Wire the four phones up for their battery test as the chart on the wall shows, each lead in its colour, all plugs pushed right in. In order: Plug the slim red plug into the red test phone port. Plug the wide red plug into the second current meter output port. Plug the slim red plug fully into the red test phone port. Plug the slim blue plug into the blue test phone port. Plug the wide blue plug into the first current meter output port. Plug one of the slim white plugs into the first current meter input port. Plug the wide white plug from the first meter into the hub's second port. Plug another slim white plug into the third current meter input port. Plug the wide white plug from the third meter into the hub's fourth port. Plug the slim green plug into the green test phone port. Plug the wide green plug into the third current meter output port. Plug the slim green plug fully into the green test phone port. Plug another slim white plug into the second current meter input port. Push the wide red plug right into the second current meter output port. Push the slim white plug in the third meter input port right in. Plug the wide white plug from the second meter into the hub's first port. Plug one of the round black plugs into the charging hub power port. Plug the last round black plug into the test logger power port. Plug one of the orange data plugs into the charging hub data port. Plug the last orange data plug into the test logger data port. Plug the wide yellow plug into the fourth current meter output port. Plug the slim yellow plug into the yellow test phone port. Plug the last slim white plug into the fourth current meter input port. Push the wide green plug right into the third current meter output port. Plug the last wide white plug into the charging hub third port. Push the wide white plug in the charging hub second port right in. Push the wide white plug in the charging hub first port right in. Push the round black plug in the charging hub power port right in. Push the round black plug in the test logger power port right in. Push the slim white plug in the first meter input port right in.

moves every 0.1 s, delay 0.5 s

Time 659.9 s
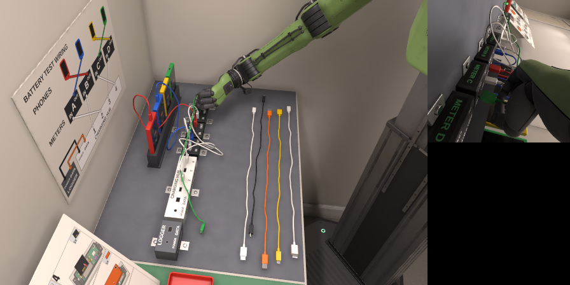C547 R482692479406534506489489401000t518538605i519552607m507544564r490541557e573621484

R501505502502501499500
Rt502509495i502490494r500501500
R500502500t502510495i502489493
hold
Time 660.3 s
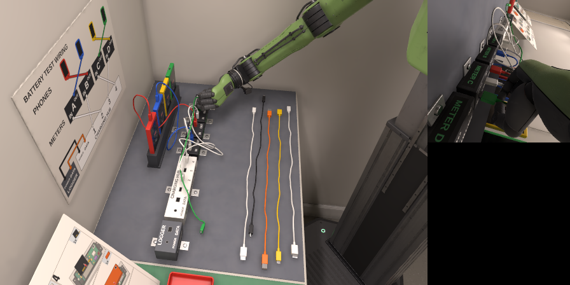C547 R482692478406534507489491401000t517538605i519552607m507545563r490542556e573621485

Rt502511495
Rt502511494
Ri502489492
hold
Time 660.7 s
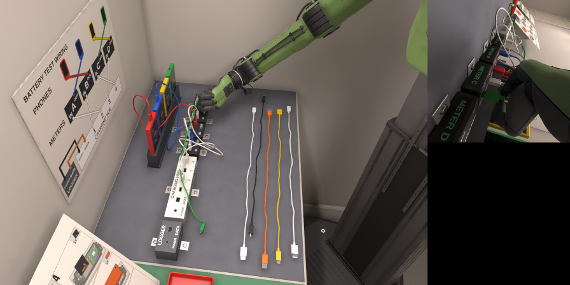C547 R482693479407535509488493401000t517540604i520550607m507545562r490542556e574621485

hold
hold
hold
hold
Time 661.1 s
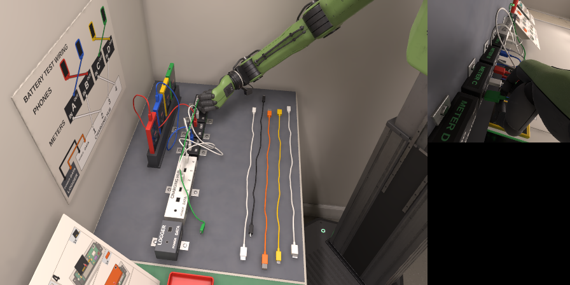C547 R483693479407535509488493401000t517541605i520550607m507545562r490543556e574621485

hold
hold
hold
R500499499
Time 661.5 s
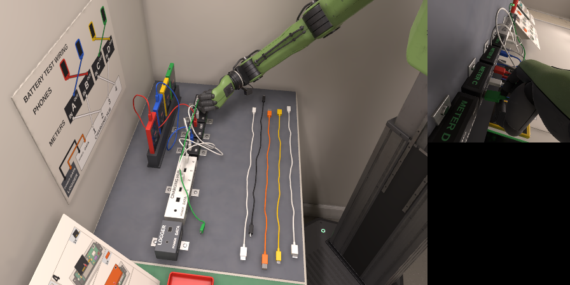C547 R483694479407535509488493401000t517541605i520550607m507545562r490543556e574621485

R500497499500499500500t502506496i501495495m500500503r500499502
R500496499t501497501i499506499m500499506r500498506
R500496499500499500500t501490502i498514500m499499510r500499507
R501497499500499500500t501489503i498513501r500499506
R502498499500499500500t501490503i499510501m499500506r500499505
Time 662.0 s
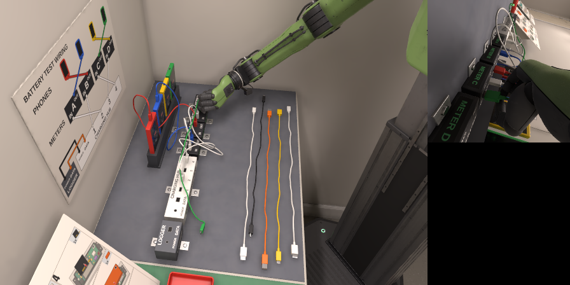C547 R483694479407535509488493401000t517541605i520550607m507545562r490543556e574621485

Rt500496500m500500503
Rt500499499
hold
hold
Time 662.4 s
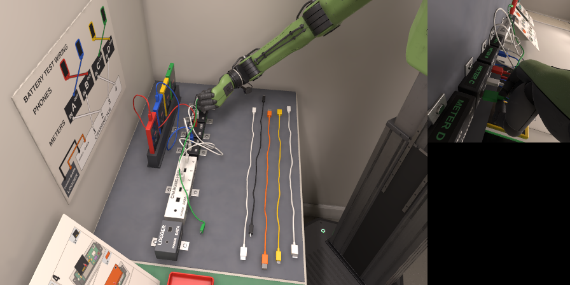C547 R482692479407535507490493401000t517538606i519555607m507543568r490541561e574620486

R501498498499499499500i499502501
R502498498499499498500
R503499498500499498500
R503499497500499498500
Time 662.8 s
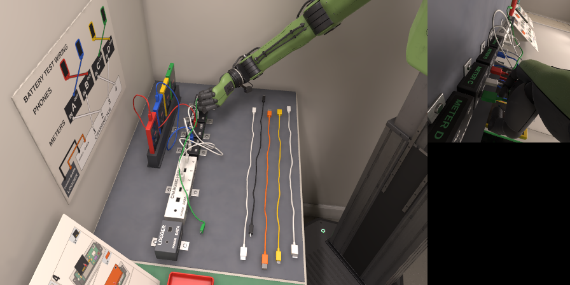C547 R483692479406535507491493401009t518529607i518564607m506543574r490540566e574620486

Ri500499500
hold
hold
R501501501
R502502501
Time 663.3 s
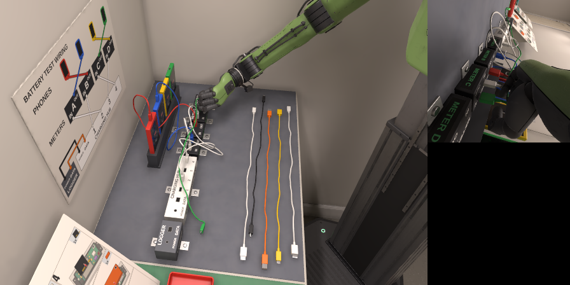C547 R484691478407537505491493401010t518530607i517566608m506543574r490540566e575619488

R502502500
hold
hold
R500500500
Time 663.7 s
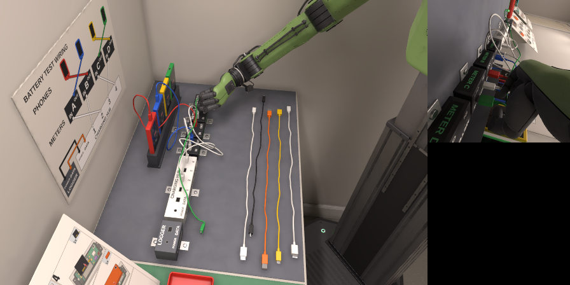C547 R484691477408538505492493401010t518529606i517565608m506543574r490540566e576618488

Rt500504500i501495500
Rt500505500i501494500
hold
Ri501494500
Rt500497500i501494500
Ri500494500
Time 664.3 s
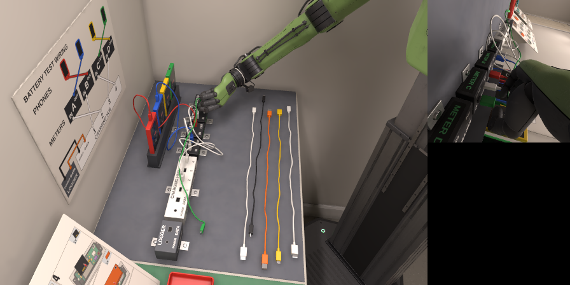C547 R485692478407538505492493401009t518529606i517565608m506543574r490540566e576619488

Ri500494499
Rt500503499i500498498m500500499r500500499
Rt500503500i501497499m500501500r499500500
Rt500505500i500499500r500500501
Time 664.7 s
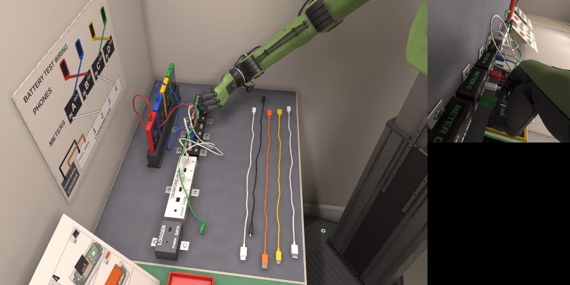C547 R485692478408538505492493401002t518534607i519558609m506543574r490540566e576619488

Rt500505500m500500501r500500501
Rt500505500
Rt501504498i501496498m500500499r500500499
Rt501508495i502491495m500500497r500500497
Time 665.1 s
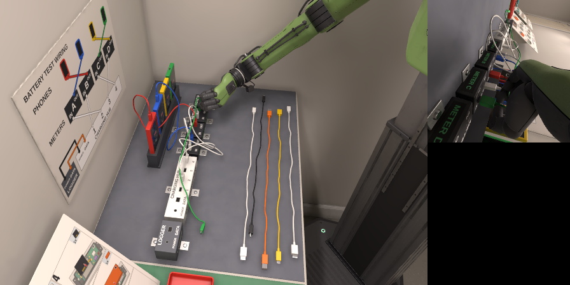C547 R485692478408538505492493401000t518532606i519552607m506543574r490540566e576619488

Rt502511493i503488492
Rm500500497r500500497
Rt501508496i502492495m500500497r500500497
Rt500505497i501494496m500500497
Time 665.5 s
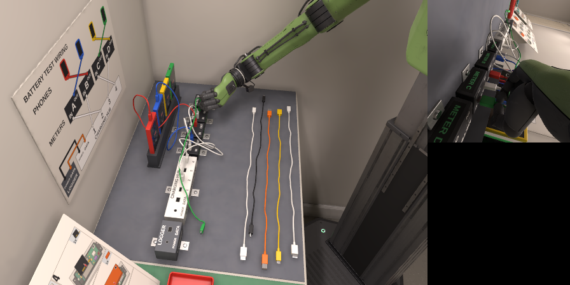C547 R485692478408538505492493401000t517536607i519552608m506543574r490540567e576619488

Rm500500497r500500497
Rm500500497r500500497
R499500500500500500500i501494497m500500497
Rm500500497r500501497
R499501500500501500500
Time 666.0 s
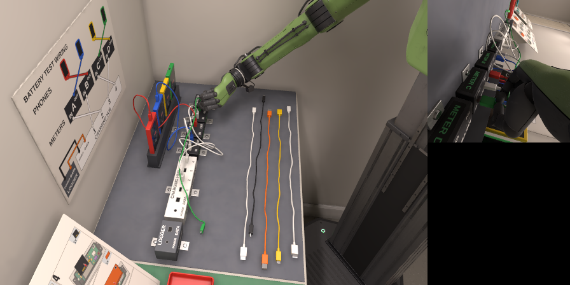C547 R485692478408538505492493401000t518536607i519551608m506544570r490540563e576619488

R499502500t501506497m500500497
R499502500i501494496m500501498r500501499
R500503501500501500500t501508496i501493495
R500504501i502492495r500501499
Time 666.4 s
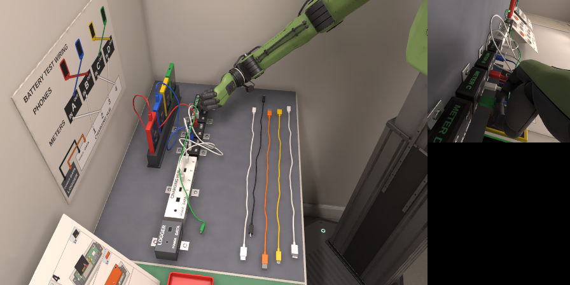C547 R485692478407538505491493401000t517536607i519551608m507544566r490540559e576619488

R501505501t502510495i502491494r500501499
R502506502t502511494i501489493
R501505502500501500500t502512494
R501505502
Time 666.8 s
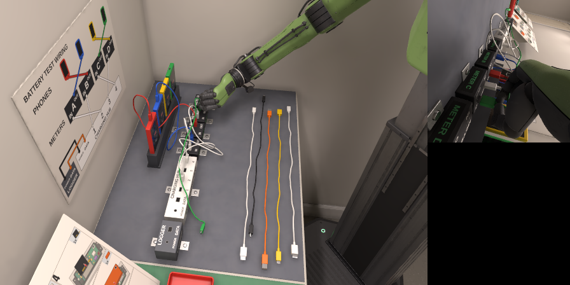C547 R484692477407537506491492401000t517536607i519551608m507544563r490542557e575619487

hold
hold
R501506502501501499500
hold
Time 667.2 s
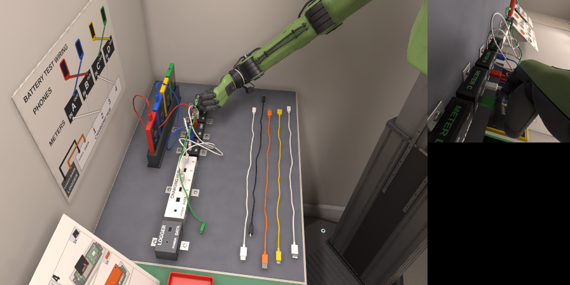C547 R484692477407537507490492401000t517536606i519551608m507545563r490543556e575620487

R502507502
R501506502500501500500
R501506502
R502506503
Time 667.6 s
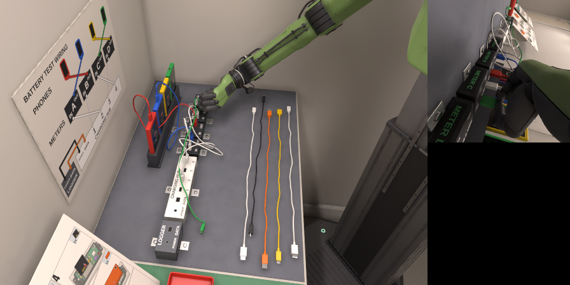C547 R484692477407536507490492401000t516536607i519551608m507545563r490543556e575620486

R502507503500501499500
R502507503
hold
hold
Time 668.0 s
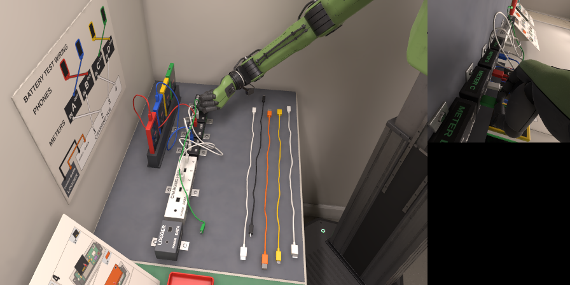C547 R484693478407536508489493401000t517537607i519551608m507545563r490543556e575620486

R501503502t502510494i502490493r500500501
R500499501500499500500t502505497i501498497m500498503r500499504
R500497501t501498500i499506499m500500506r500497507
R501497501500498500500t501496501i499510500m500498508r500499506
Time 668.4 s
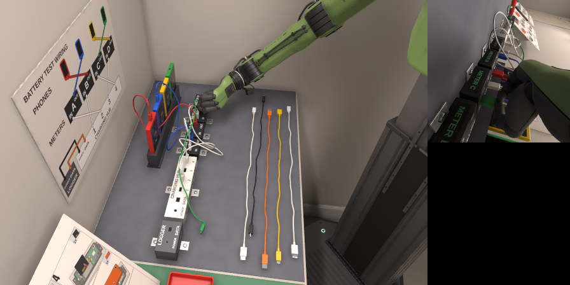C547 R484693478407536508489492401000t516537607i519551608m507545563r490543556e575621486

R506496499499497500500t500495501i498510501m500499507r500499506
R511496498499496499500i499506501m500500505r500500504
R513495498499495499500t500499499i500501500m500501503
R512493499499494499500
R508495500
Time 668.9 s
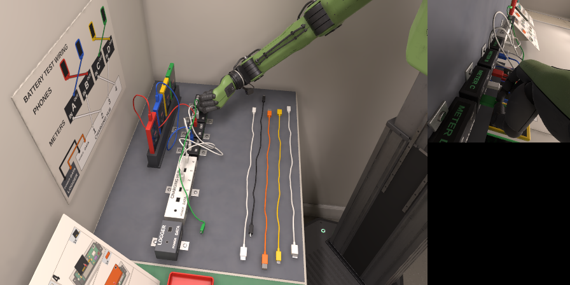C547 R484693478407537507489492401000t517537606i519553607m507543566r490541559e575620486

hold
hold
hold
R506499489496498500500t500499500i500501500
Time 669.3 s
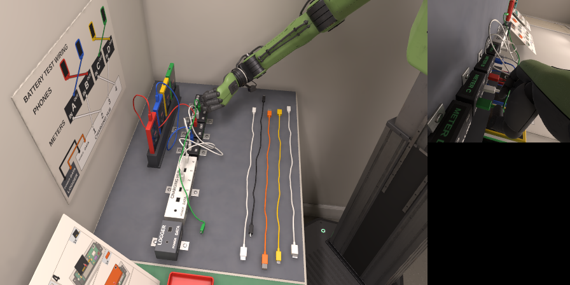C547 R487691477407538502494491401005t518532607i518562608m507543573r490540565e577618489

R513495478491495500500
R516486472483492499500
R515476474477490497500
R510470482474489494500
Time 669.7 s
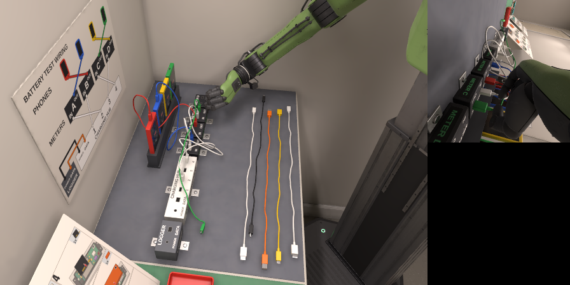C547 R489690477408538499497491400005t518533606i518561608m507544574r490541566e578616490

R503467490474488492500
R496467493475489488500
R492468493477490485500
R489471489479491482500
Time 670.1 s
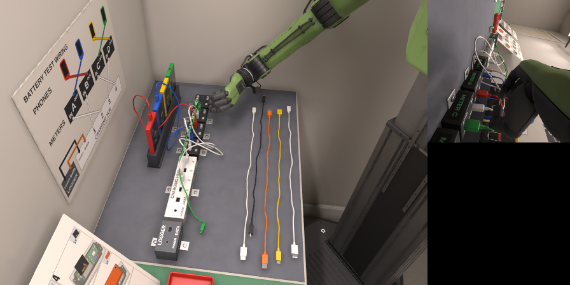C547 R494688469408538488503477403006t518532606i518562608m507544574r490541566e580617490

R486474484481493479500
R483478477483495477500
R480481471485498475500
R479485464486500474500
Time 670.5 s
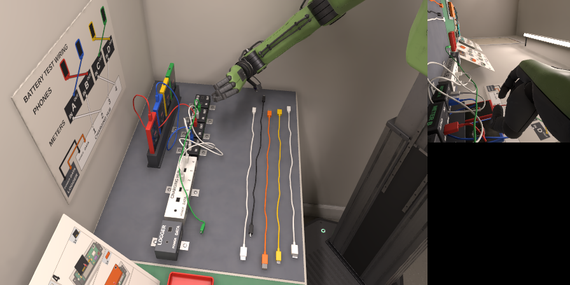C547 R496675462417539460512442419006t518532606i518562608m507544574r490541566e577615492

R480486458487502474500
R482487455489505475500
R486487454490507476500
R491487455491508478500
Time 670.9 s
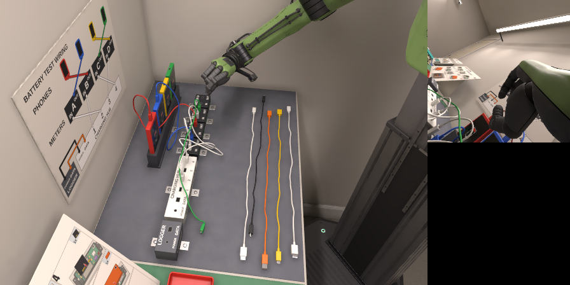C547 R491664455436547439499420440006t518532606i518562608m507544574r490541566e571612493

R495487457492509479500
R499486459492509480500
R503485462493509482500
R507484465494510483500
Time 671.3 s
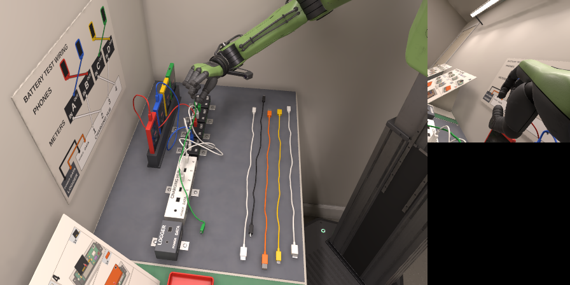C547 R483658438454555431466417457006t518532606i518562608m507544574r490541566e569612493

R510482468494510483500
R513481472495510484500
R516480476495510485500
R520479479495510485500
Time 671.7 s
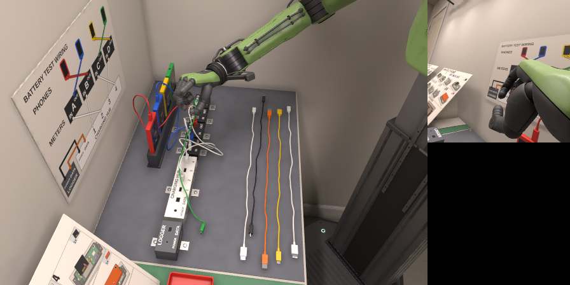C547 R480652419464559428436428473006t518532606i518562608m507544574r490541566e571614491

R522479483496510486500
R518483489497508489500
R513489495498505493500
R507495498499503496500
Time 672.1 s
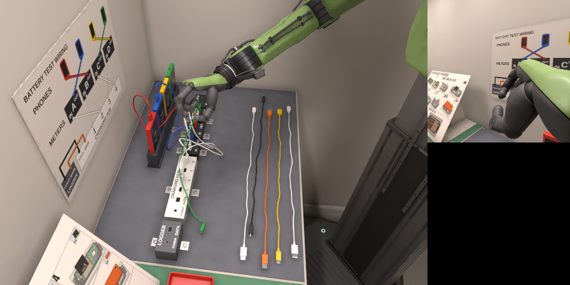C547 R484644405469561427417445489006t518532606i518562608m507544574r490541566e574617489

R502499500500501499500
hold
hold
hold
